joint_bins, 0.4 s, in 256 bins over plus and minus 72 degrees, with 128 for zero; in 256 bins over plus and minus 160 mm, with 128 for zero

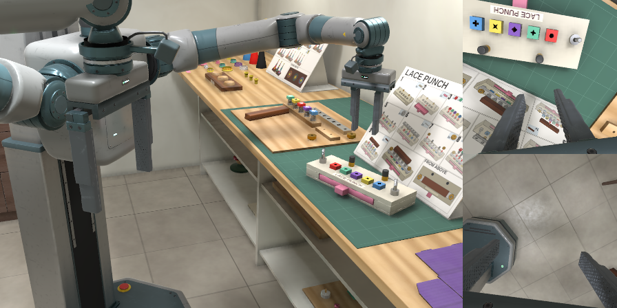R joints -1 116 20 119 -58 92 -145, 400 -451 1072, 0 0 -100, 0 -100 0, 128. L joints 100 40 -91 86 -89 99 -60, 681 300 940, 4 11 -99, -96 27 -1, 46. Torso joints 586. Base. Camera 774 -987 1382, -32 86 -39, 94 35 0

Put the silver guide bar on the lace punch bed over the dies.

128 128 128 128 128 128 128 255 129 148 127 137 129 129 138 92 129 128 128 128
